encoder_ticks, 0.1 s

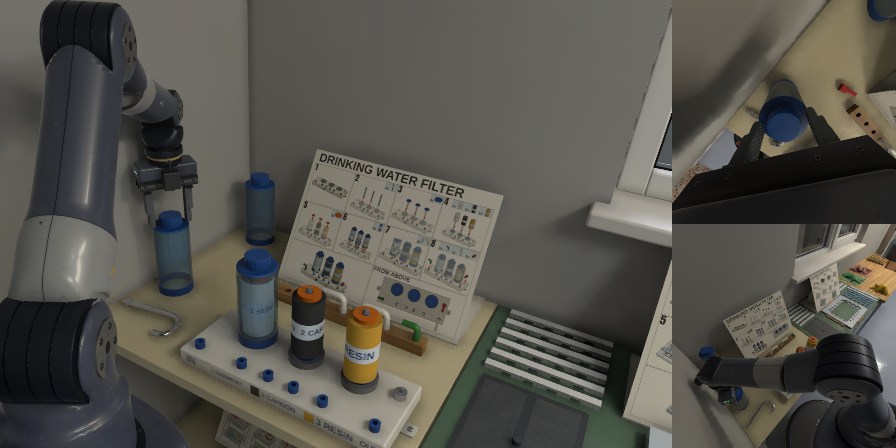R joints -32 44 70 0 66 -28, 508 278 166, 0 0 -100, 87 -50 0, 62. Torso joints 465. Base. Camera -217 -490 686, 79 42 -45, 50 -87 6
1685,2547,2844,2045,2800,1726,62,465,0,0,2048

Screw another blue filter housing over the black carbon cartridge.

1685,2548,2842,2045,2801,1727,22,465,0,0,2048
